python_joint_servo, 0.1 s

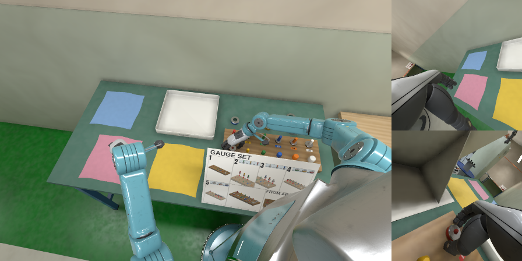R joints 10 50 -32 83 83 -43 -58, 382 -324 886, 1 -1 -100, 59 81 0, 46, tips 15 16 124, 21 78 126, 4 77 125. L joints 50 1 -29 91 7 -101 29, 559 83 1191, 0 0 -100, -100 0 0, 96, tips 15 12 123, 21 -106 124, 4 -106 125. Torso joints 499. Base. Camera 201 138 1834, 35 -38 -86, -75 -66 -2
right.servo_j([0.168, 0.872, -0.563, 1.445, 1.452, -0.755, -1.018])
right.gripper.move(0.046)
right.move_thumb(0.015, 0.016, 0.124)
right.move_index(0.021, 0.078, 0.126)
right.move_middle(0.004, 0.077, 0.125)
left.servo_j([0.880, 0.018, -0.502, 1.582, 0.118, -1.757, 0.512])
left.gripper.move(0.096)
left.move_thumb(0.015, 0.012, 0.123)
left.move_index(0.021, -0.106, 0.124)
left.move_middle(0.004, -0.106, 0.125)
torso.move(0.499)
base.move(0.000, 0.000, 0.000)

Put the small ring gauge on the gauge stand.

right.servo_j([0.161, 0.915, -0.553, 1.518, 1.440, -0.769, -0.954])
right.move_thumb(0.015, 0.017, 0.124)
right.move_index(0.021, 0.077, 0.126)
right.move_middle(0.004, 0.078, 0.125)
